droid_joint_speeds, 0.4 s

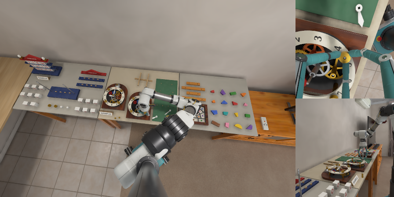R joints 0 49 -22 123 -135 97 100, 302 -234 83, 0 0 -100, -48 88 0, 18, tips 0 -16 199, 14 7 199, -12 10 199. Torso joints 507. Base. Head -39 67. Camera 19 -47 1228, 30 -24 -92, -62 -78 0

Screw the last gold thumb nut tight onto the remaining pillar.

[-0.12, -0.15, 0.19, 0.02, -0.11, 0.13, 0.75, 0.89, 0.003, 0.000, 0.000, 0.000, 0.003, 0.000, -0.003, -0.002, -0.001, 0.001, 0.000, 0.000, 0.000, 0.00, 0.00]
